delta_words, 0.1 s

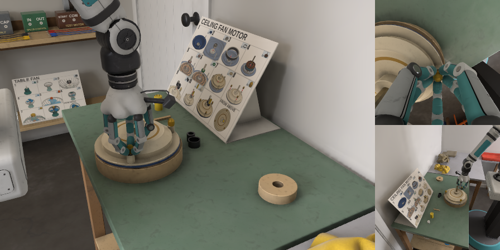R -136 418 709, 1 100 1, -92 1 -39, 17, tips 0 -16 147, 17 -5 147, 10 14 147, -10 13 147, -16 -5 147. Base. Camera 511, -1 46 89, 100 1 0

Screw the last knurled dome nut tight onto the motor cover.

R down 2 near 1 cw 3 close 17t500503500i495501500m497495500r503496500l505502500
